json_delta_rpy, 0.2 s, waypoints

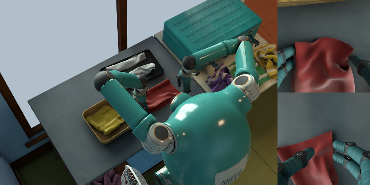R 328 -153 851, 1 4 -100, -99 16 0, 31, tips 0 -25 145, 12 23 146, -12 23 146. L 384 87 796, -1 0 -100, 100 -7 -1, 97, tips 0 57 146, 12 -56 147, -12 -57 147. Base. Camera -393 620 2466, 43 -29 -85, -53 -85 2

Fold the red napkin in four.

{"right": {"position": {"x": 0.1, "y": -0.1, "z": -0.3}, "thumb": {"thumb_x": 0.0, "thumb_y": -0.5, "thumb_z": -0.1}, "index": {"index_x": 0.0, "index_y": 0.4, "index_z": -0.2}, "middle": {"middle_x": 0.0, "middle_y": -0.2, "middle_z": 0.0}}, "left": {"position": {"x": -0.8, "y": 0.5, "z": -1.0}, "rotation": {"roll": 0.0, "pitch": -0.6, "yaw": 0.1}, "grip": 0.75, "thumb": {"thumb_x": 0.0, "thumb_y": 0.4, "thumb_z": 0.2}, "index": {"index_x": 0.0, "index_y": 0.5, "index_z": 0.2}, "middle": {"middle_x": 0.0, "middle_y": 4.2, "middle_z": 1.1}}, "base": {"forward": -0.1, "left": -0.1, "turn_left": 0.0}}
